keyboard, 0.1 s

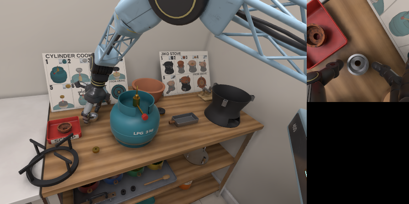R -251 515 670, -23 97 4, 20 1 98, 70, tips 0 -48 176, 30 122 159, 0 46 178, -30 124 157. Camera 552, 6 52 85, 99 -11 0

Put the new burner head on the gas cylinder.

> f1
